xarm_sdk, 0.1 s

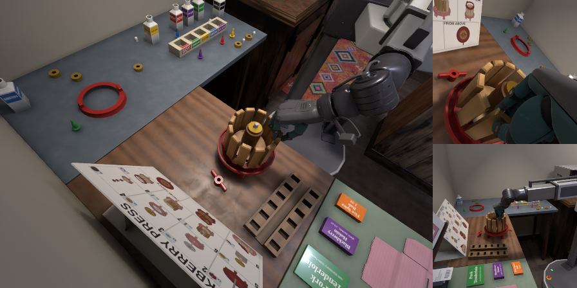R 642 -339 179, -1 -2 -100, 0 -100 2, 8, tips 15 35 122, 23 59 122, 7 57 123, -8 29 72, -16 30 63. Base. Camera 1023 -443 641, -53 -9 -85, -33 94 10
arm.set_servo_cartesian([642.0, -338.7, 178.6, 179.1, 0.8, -0.1])
arm.set_gripper_position(69)
arm.move_thumb(15.4, 35.4, 122.1)
arm.move_index(23.0, 58.8, 122.1)
arm.move_middle(6.8, 57.3, 123.4)
arm.move_ring(-8.2, 29.4, 72.3)
arm.move_little(-16.2, 29.6, 63.2)
base.move(0.0, 0.0, 0.0)

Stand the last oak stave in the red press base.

arm.set_servo_cartesian([641.4, -338.7, 168.7, 179.1, 0.7, -0.2])
arm.set_gripper_position(0)
arm.move_thumb(18.1, 58.0, 112.1)
arm.move_index(21.6, 49.4, 119.4)
arm.move_middle(5.4, 44.6, 117.2)
arm.move_ring(-8.5, 29.5, 71.3)
arm.move_little(-15.3, 30.6, 63.7)
base.move(-0.2, 0.2, 0.0)
